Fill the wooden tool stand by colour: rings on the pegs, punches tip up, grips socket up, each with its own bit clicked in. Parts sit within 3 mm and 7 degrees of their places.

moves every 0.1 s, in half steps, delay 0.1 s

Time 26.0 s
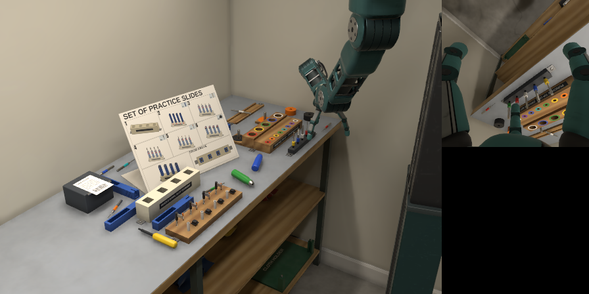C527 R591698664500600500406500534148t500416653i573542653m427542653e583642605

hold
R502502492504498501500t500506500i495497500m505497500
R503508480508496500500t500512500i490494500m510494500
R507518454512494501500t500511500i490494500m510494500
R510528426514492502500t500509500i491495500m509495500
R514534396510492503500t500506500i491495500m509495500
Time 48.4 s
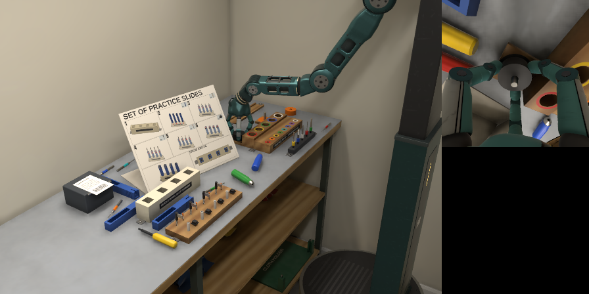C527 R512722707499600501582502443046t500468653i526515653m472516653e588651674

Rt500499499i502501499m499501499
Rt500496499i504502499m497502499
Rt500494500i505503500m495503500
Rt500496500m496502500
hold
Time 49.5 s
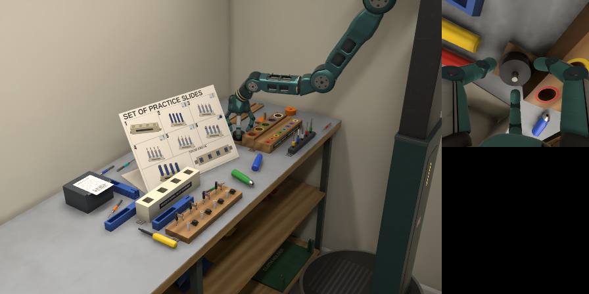C527 R512718707498600501582502443067t500458652i536521652m464521652e589651674

R523444544495528495500
R543448583492554492500
R557452603490568493500
R562458604491570493500
R565464601491572493500
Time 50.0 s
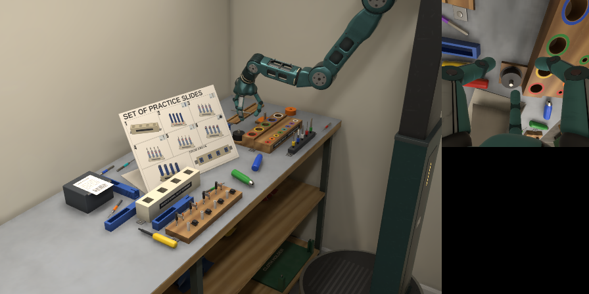C527 R521704723502600495556495417069t500457652i537521652m463521652e589650679

R566464597495572495500
R572468593497572495500
R575470589499572498500
R579472588501572498500
R582474587503572497500
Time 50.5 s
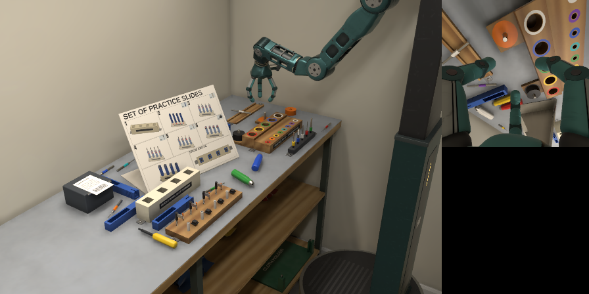C527 R538697745500600490502490400069t500457652i537521652m463521652e588646692

R587476582503572497500
R592478580505572495500
R599482575508570494500
R601484570508568494500
R591492554508558494500
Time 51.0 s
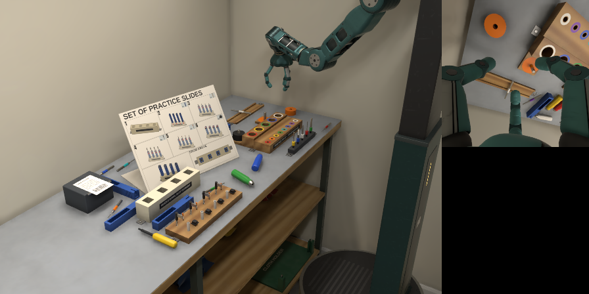C527 R560691766497600495441494419069t500457652i537521652m463521652e592641704

R570496538506542493500
R538500519504522495500
R512500508
hold
hold
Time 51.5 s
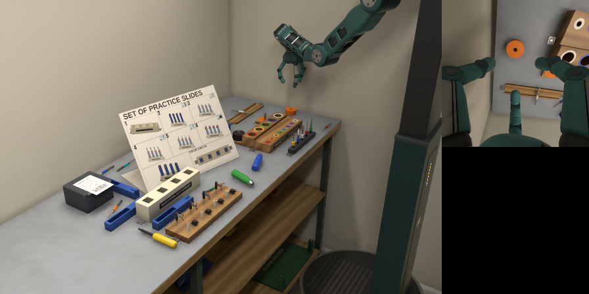C527 R576690775500600500419500442069t500457652i537521652m463521652e596639709

R498500499500500500500
R500500500
R500504500
R500516500e501518498
R501532498e501536498
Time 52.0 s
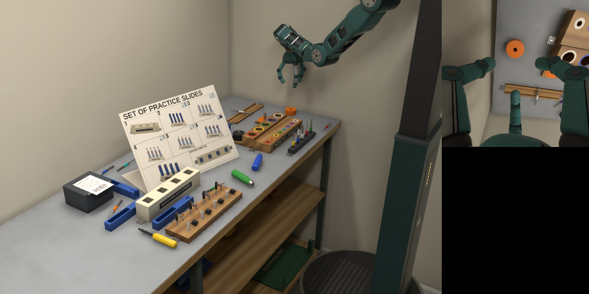C527 R575690775500600500419500442069t500457652i537521652m463521652e596639709

R501548498e501548498
R500556500e501546498
R500554500e500544500
R500546500e500544500
R500542500e500544500
